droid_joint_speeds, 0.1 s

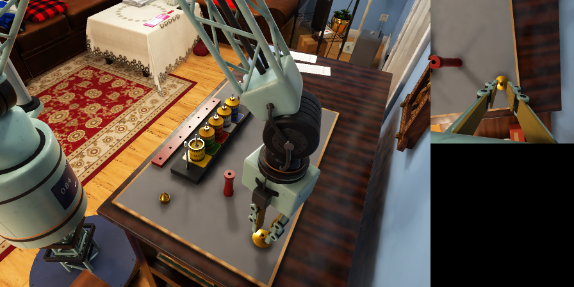R joints 17 39 106 0 35 117, 747 -224 72, 0 0 -100, 72 -70 0, 28. Torso joints 186. Camera 622 -562 707, 0 70 -71, 100 0 0

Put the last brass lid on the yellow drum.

[-0.01, 0.02, 0.02, 0.00, -0.04, 0.01, 0.84, 0.000]
